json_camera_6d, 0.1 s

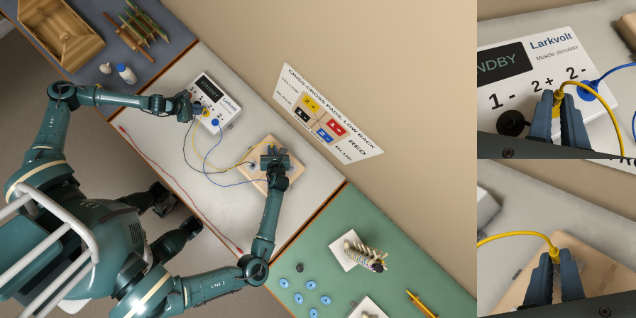R 139 -44 1093, -1 -61 79, 100 -1 0, 10. L -153 -207 1117, 71 -2 71, 18 97 -15, 11. Base. Camera 1177, 0 -15 -99
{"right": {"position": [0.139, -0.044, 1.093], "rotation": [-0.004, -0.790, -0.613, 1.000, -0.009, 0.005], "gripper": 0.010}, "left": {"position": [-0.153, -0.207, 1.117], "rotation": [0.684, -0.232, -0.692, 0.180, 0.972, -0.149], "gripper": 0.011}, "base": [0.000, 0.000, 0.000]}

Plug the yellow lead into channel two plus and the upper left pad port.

{"right": {"position": [0.139, -0.043, 1.100], "rotation": [-0.004, -0.790, -0.613, 1.000, -0.009, 0.006], "gripper": 0.000}, "left": {"position": [-0.153, -0.206, 1.124], "rotation": [0.684, -0.232, -0.692, 0.179, 0.973, -0.148], "gripper": 0.000}, "base": [0.000, 0.000, 0.000]}
